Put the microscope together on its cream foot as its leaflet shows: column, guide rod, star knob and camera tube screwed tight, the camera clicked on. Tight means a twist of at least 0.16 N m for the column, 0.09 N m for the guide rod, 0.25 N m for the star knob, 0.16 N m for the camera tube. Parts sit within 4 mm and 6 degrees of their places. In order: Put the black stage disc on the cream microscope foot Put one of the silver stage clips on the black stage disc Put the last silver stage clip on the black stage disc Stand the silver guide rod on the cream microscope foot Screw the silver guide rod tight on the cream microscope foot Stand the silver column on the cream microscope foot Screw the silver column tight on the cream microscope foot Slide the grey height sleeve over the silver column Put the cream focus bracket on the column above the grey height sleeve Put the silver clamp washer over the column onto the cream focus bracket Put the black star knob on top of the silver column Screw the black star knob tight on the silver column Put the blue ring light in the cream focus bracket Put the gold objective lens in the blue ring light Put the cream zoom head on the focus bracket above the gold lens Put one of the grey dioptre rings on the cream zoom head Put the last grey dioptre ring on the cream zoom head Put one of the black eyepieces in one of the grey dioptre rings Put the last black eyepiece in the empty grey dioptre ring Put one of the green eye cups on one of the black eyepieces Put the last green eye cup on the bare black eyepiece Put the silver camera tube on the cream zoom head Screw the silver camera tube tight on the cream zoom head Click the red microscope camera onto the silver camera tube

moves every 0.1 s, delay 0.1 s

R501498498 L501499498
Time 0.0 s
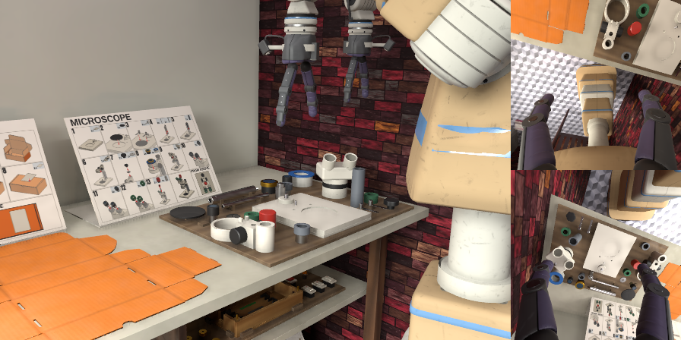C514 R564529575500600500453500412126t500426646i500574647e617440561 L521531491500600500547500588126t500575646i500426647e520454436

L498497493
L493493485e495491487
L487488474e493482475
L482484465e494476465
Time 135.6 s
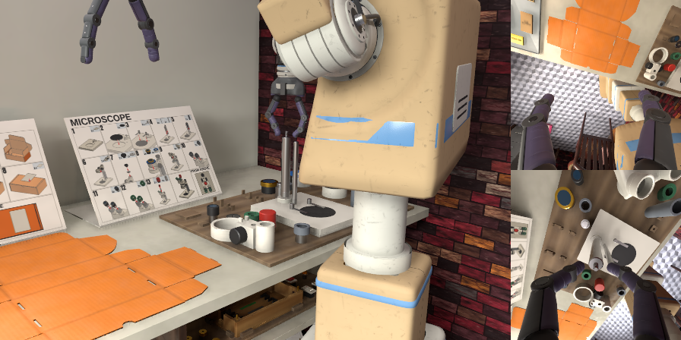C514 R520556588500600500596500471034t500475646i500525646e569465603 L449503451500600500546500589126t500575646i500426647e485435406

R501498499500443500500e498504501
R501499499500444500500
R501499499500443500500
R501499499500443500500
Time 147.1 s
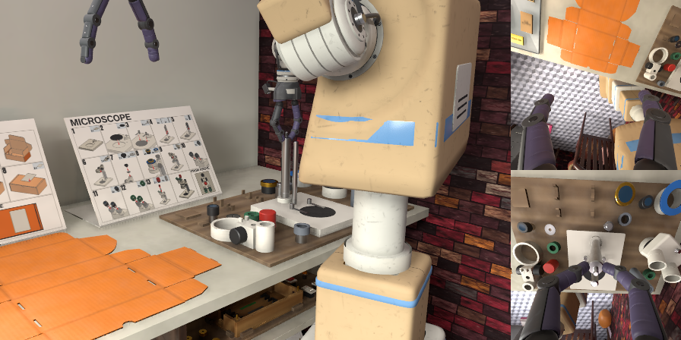C514 R520559589500600500578500563018t500483645i500517646e568470605 L449503451500600500546500589126t500575646i500426647e485435406

R500497498500543500500
R500497498500537500500
R500497498500530500500
R500497498501525501500
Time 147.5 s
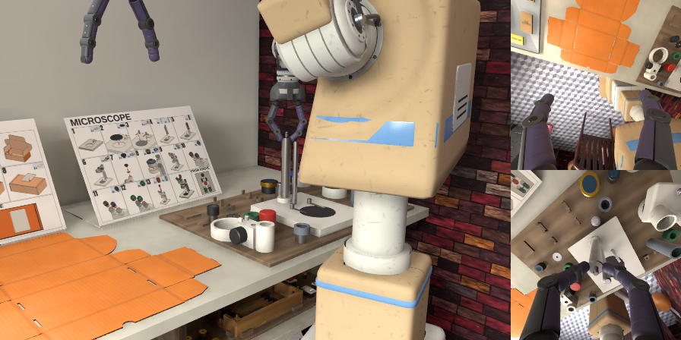C514 R520559589500600500600500507018t500483645i500517646e568471605 L449503451500600500546500589126t500575646i500426647e485435406

R500497498501523501500
R500497498500522500500e498498499
R500497499500522500500
R500497499500522500500
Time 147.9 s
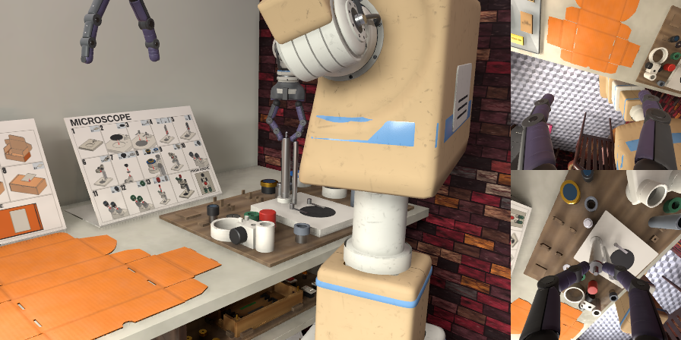C514 R521559589500600500596500473018t500483645i500517646e568471605 L449503451500600500546500589126t500575646i500426647e485435406

R500497498500522500500
R500497498500521500500
R500497499500522501500
R500497499500522501500
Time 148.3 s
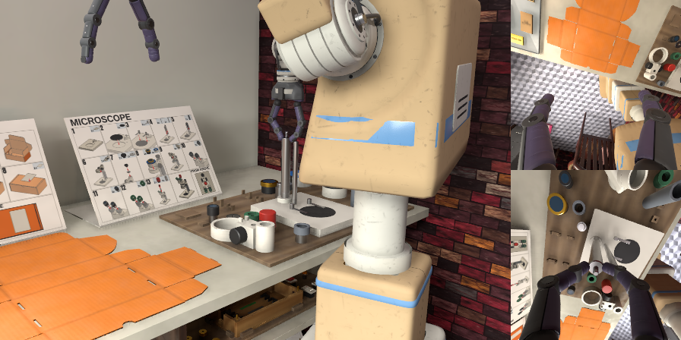C514 R521559588500600500583500445018t500483645i500517646e568472605 L449503451500600500546500589126t500575646i500426647e485435406

R500497498500522500500
R500497498500522500500e497498498
R500497499500522500500e498492496
R500497499501521500500
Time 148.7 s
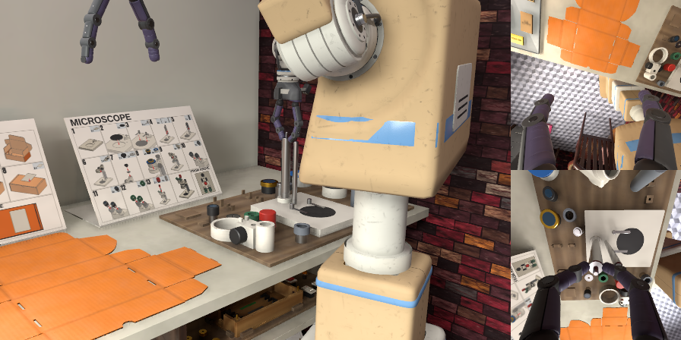C514 R521559588500600500562500422018t500483645i500517646e568472606 L449503451500600500546500589126t500575646i500426647e485435406

R500497499501522500500
R500497499500522501500
R500497499500523501500
R500497499500521500500e498498499
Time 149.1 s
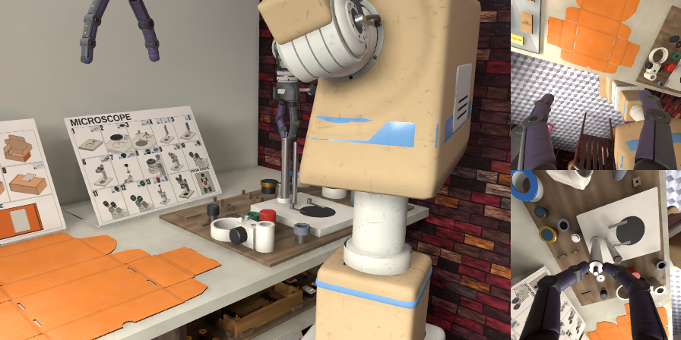C514 R521559588500600500536500407018t500483645i500517646e568471605 L449503451500600500546500589126t500575646i500426647e485435406

R500497499500517500500
R500497499500511500500
R500497499500509500500
R501498499500499500500
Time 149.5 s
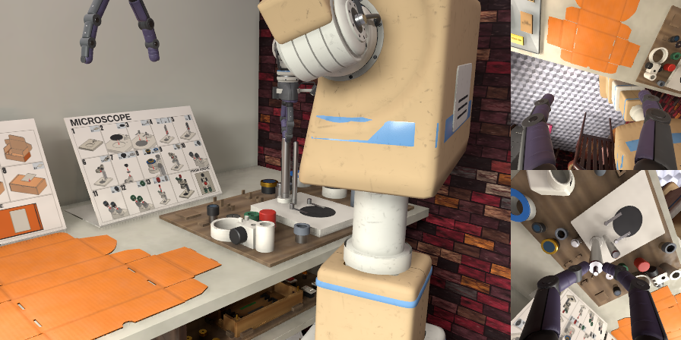C514 R521559588500600500513500401018t500483645i500517646e568471605 L449503451500600500546500589126t500575646i500426647e485435406

hold
hold
hold
hold
R500498499500505500500
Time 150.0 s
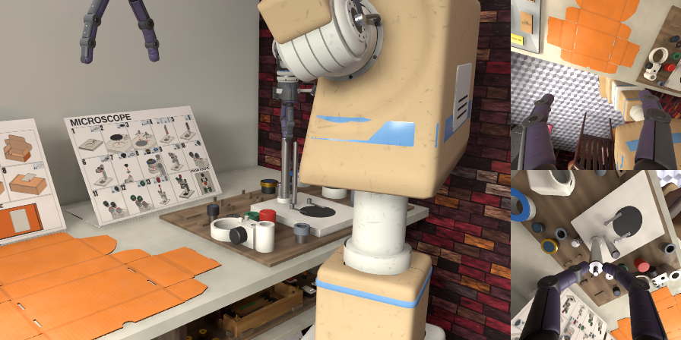C514 R521559588500600500515500401018t500483645i500517646e568471605 L449503451500600500546500589126t500575646i500426647e485435406

R500498499500509500500
R500498499500512500500
R500498499500512500500
hold
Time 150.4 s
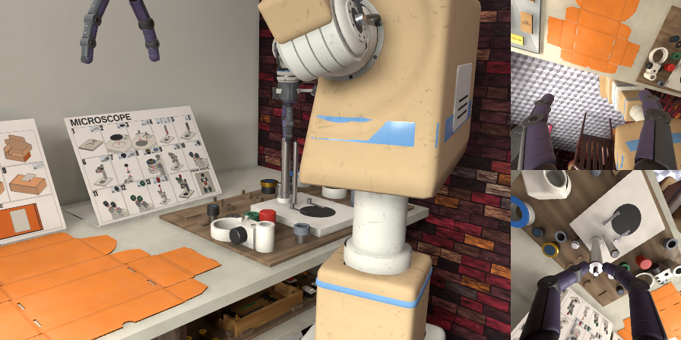C514 R521559588501600500506500400018t500483645i500517646e568472605 L449503451500600500546500589126t500575646i500426647e485435406

hold
R499498499501502501500
hold
hold
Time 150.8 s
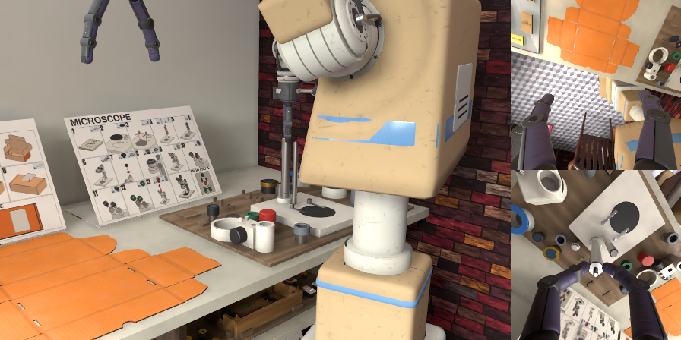C514 R521559588501600500500500400017t500483645i500517646e568472606 L449503451500600500546500589126t500575646i500426647e485435407

R500499499500500500500
hold
hold
hold
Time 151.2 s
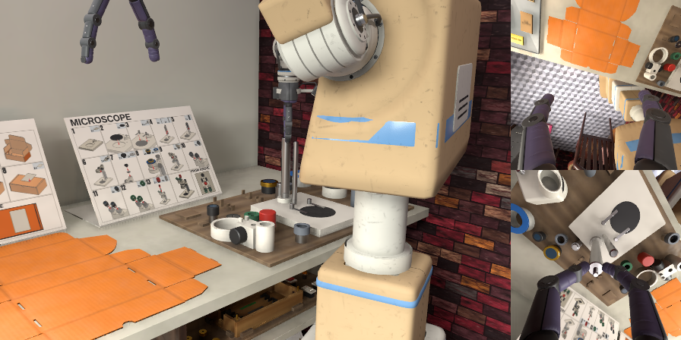C514 R521559588500600500501500400017t500483645i500517646e568472606 L449503451500600500546500589126t500575646i500426647e485435407

R500498499t500525488i500463478
Rt500511496i500483493
R499498499500502500500t500499500i500501500
Rt500497500i500502500
R499498499t500496500i500504500
Rt500492500i500507500
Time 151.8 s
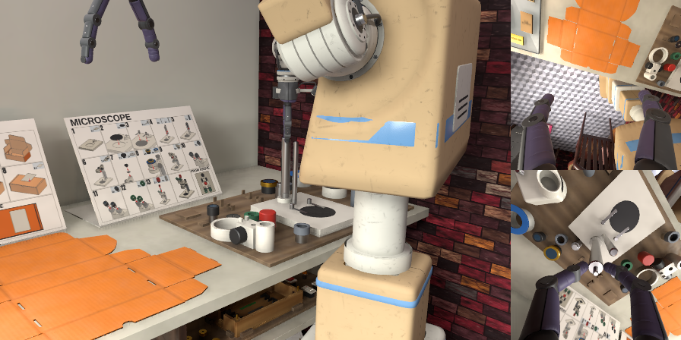C514 R521559588501600500499500400023t500480646i500520647e568472605 L449503451500600500546500589126t500575646i500426647e485435406

Ri500507500
Rt500497500i500505500
Ri500502500
R501498499
R501497499
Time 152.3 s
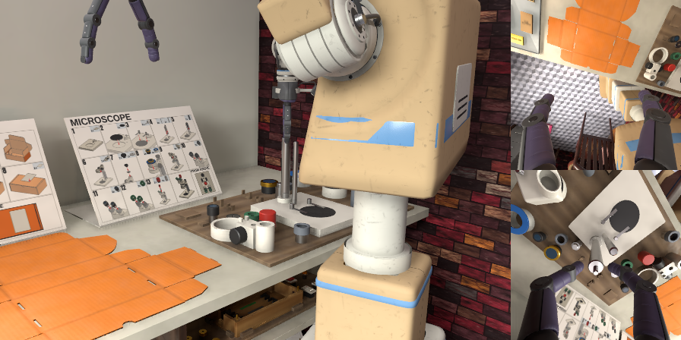C514 R521559588500600500499500400036t500473646i500526647e568472605 L449503451500600500546500589126t500575646i500426647e485435406

R501490499e500493497
R501482499e502484494
R501473498e504480493
R501467498e505478491
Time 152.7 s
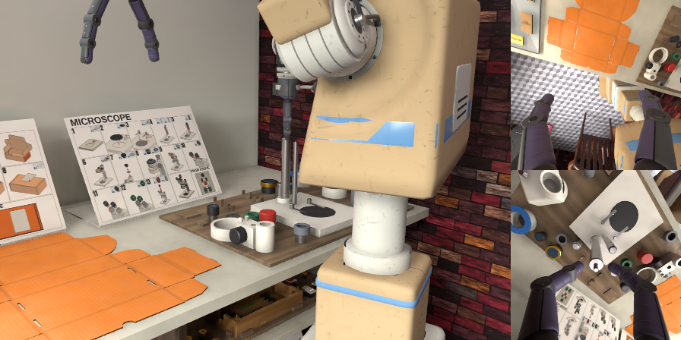C514 R521556589500600500499500400036t500474646i500526647e569469604 L449503451500600500546500589126t500575646i500426647e485435406

R501465498e505476489
R501464499e505477488
R500465499e504476487
R500465499e504476485
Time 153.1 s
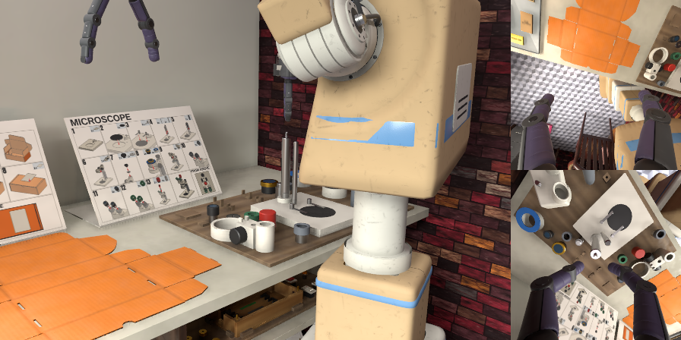C514 R521543588500600500499500400036t500474646i500526647e572460601 L449503451500600500546500589126t500575646i500426647e485435406

R501469499e503481487
R501475499e502488491
R501484499e500493494
hold
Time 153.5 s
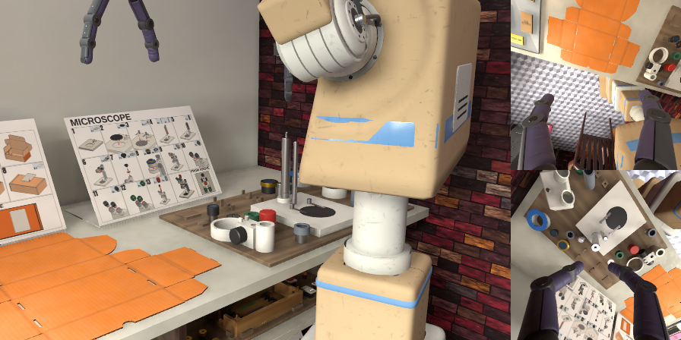C514 R521530588500600500499500400036t500474646i500526647e574452596 L449503451500600500546500589126t500575646i500426647e485435406

R501498499
hold
hold
B495502493
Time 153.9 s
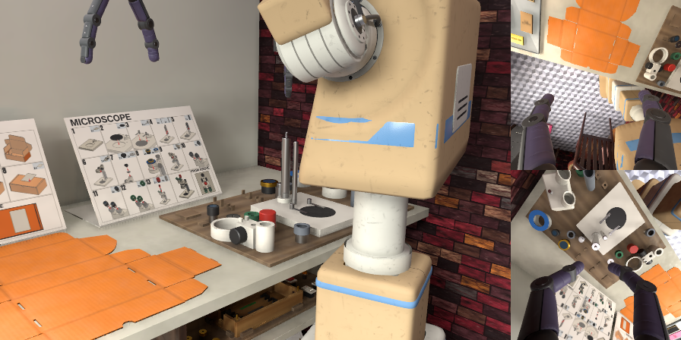C514 R521529588501600500499500400036t500474646i500526647e574451595 L449503451500600500546500589126t500575646i500426647e485435407

B485508478
B473515460
B463520446
B456524436
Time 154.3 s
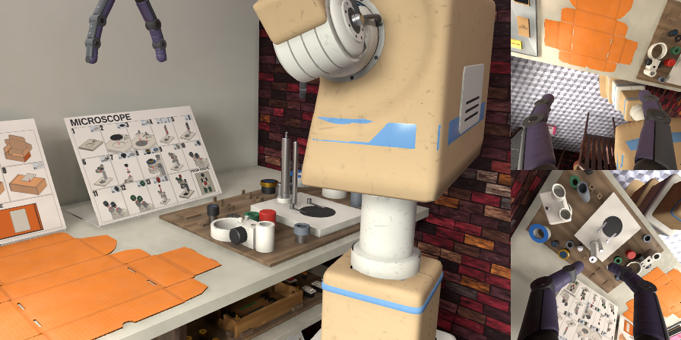C514 R534529585501600500491500400036t500474646i500526647e585451589 L452503453500600500553500585126t500575646i500426647e485435405

B454525432
B456524435
B461521443
B470516457
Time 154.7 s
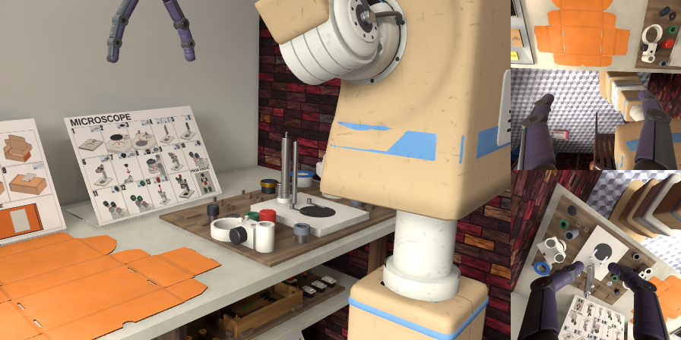C514 R566529569500600500474500404036t500474646i500526647e616451565 L461503455500600500567500574126t500575646i500426647e484435403

B482510474
hold
hold
hold
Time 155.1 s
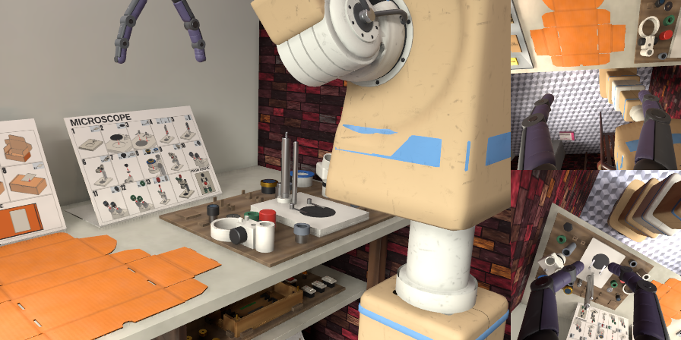C514 R575529563500600500467500405036t500474646i500526647e628451552 L464503455500600500572500569126t500575646i500426647e483435403

hold
hold
hold
hold
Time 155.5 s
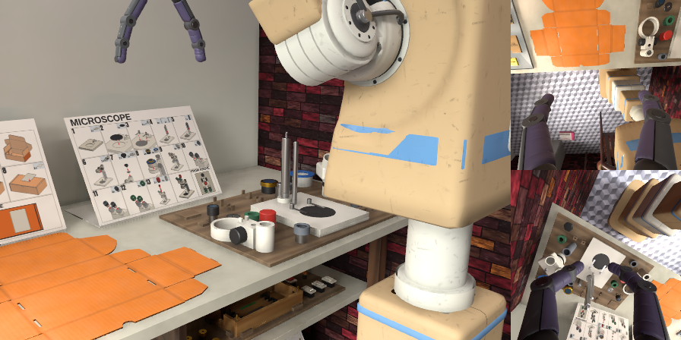C514 R576529563500600500468500405036t500474646i500526647e628451552 L464503455500600500572500569126t500575646i500426647e484435402

hold
hold
hold
R500507505500501500500t500494500i500506500
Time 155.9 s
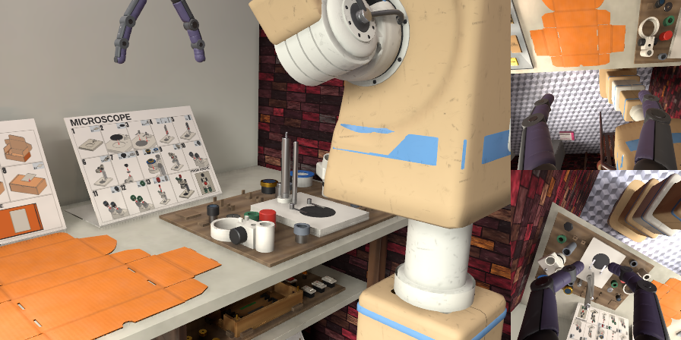C514 R575529563501600500468500405036t500474646i500526647e628451553 L464503455500600500572500570126t500575646i500426647e483435402

R500517513500502500500t500492500i500507500
R499529522500503500500t500494500
R498537529501504500500
R497542533501505501500
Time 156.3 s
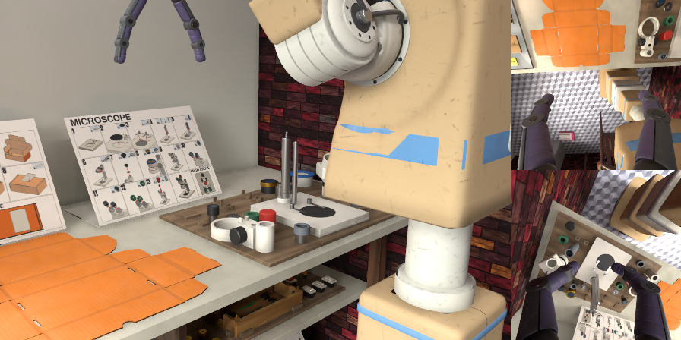C514 R575538570501600499464499407050t500467646i500533647e626455556 L464503455500600500572500570126t500575646i500426647e483435402

R497544534501505501500
R498545535501505501500
R498544534502505501500e483535515
R498541532502504500500e483538514
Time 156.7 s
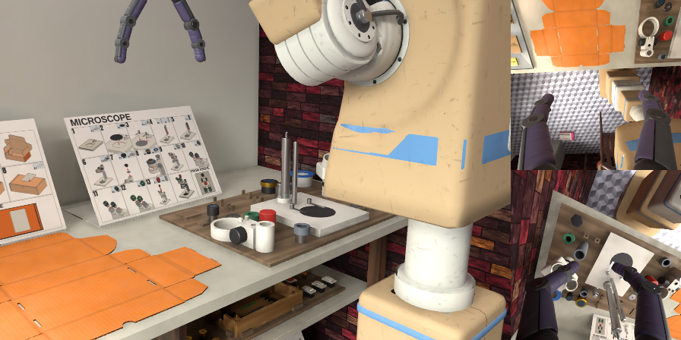C514 R573556584500600499458499409050t500466646i500533647e620465562 L464503455500600500572500569126t500575646i500426647e483435402

R498537528501504501500e484537511
R499529518e488528507
R500522509
R500511502
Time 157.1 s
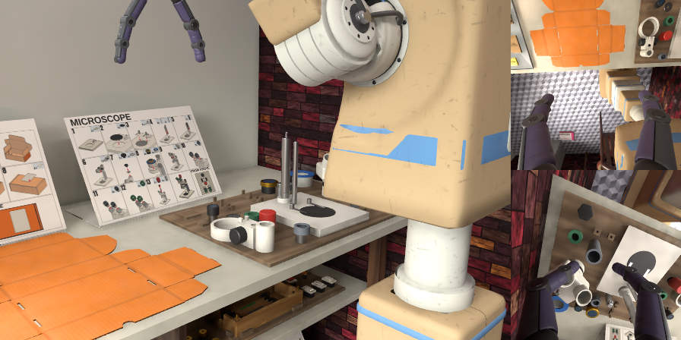C514 R572571595500600499454499411050t500466646i500533647e615479566 L464503456500600500572500570126t500575646i500426647e484435402

R500504500501501500500
R500499499
hold
R500499498
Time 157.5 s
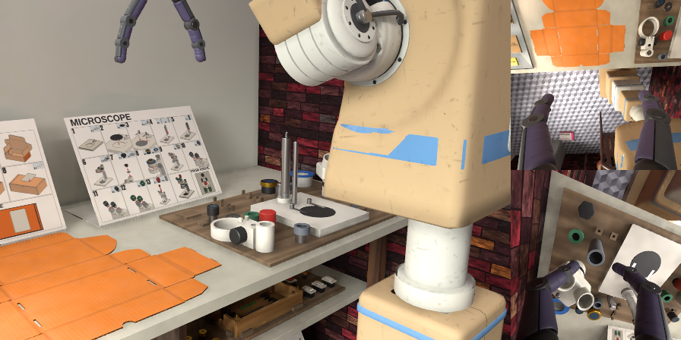C514 R572573595500600500453500412050t500466646i500533647e614482567 L464503455500600500572500570126t500575646i500426647e484435402

R500504498
R500511498e497512502
R500517499e498517503
R501519499
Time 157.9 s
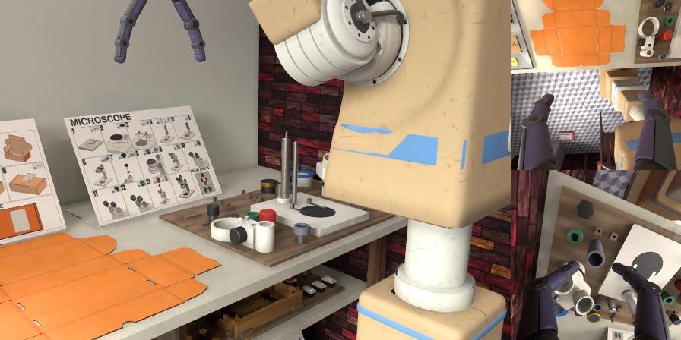C514 R572576595500600500453500412050t500466646i500533647e614483567 L464503455500600500572500570126t500575646i500426647e484435402

R501516499
R500512498501499500500
R500506498
hold
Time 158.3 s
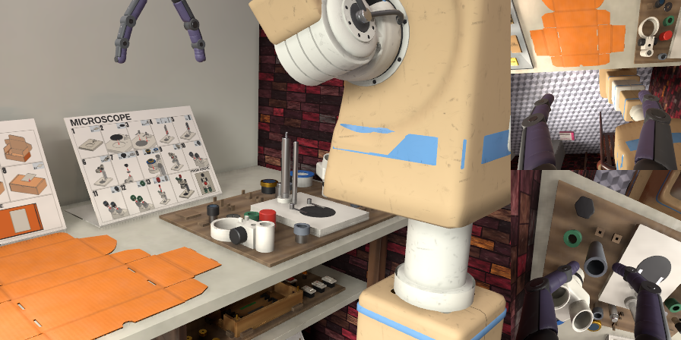C514 R572583595500600500454500411050t500466646i500533647e613488568 L464503455500600500572500569126t500575646i500426647e483435402

hold
hold
Rt500505500i500495500
hold
Rt500505500i500495500
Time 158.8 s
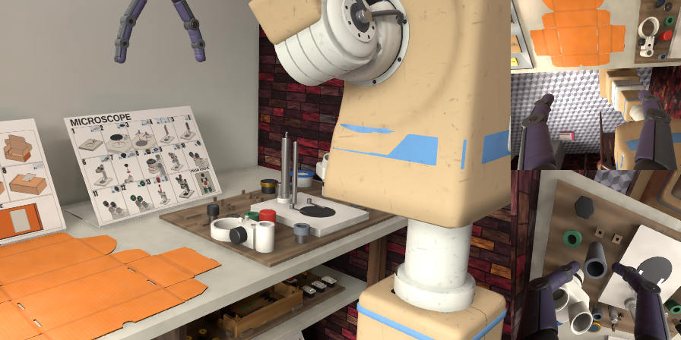C514 R572583595500600500454500411046t500469646i500531647e613489568 L464503455500600500572500570126t500575646i500426647e483435402

Rt500505500i500495500
Rt500505500i500495500
Rt500505500i500495500
Rt500505500i500495500
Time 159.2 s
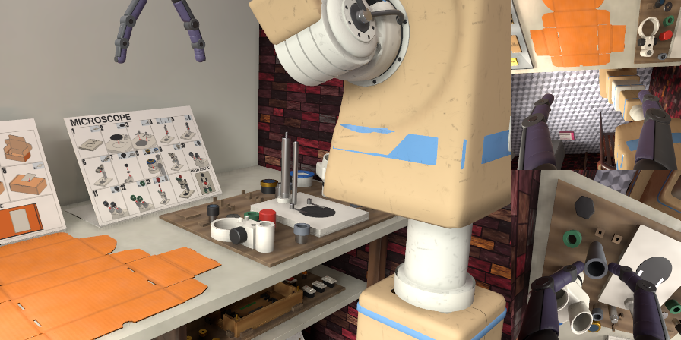C514 R572583595500600500454500411034t500475646i500525647e613489568 L464503455500600500572500570126t500575646i500426647e483435402

Rt500503499i500495498
Rt500508497i500486495
Rt500514495i500478492
Rt500516494i500476491
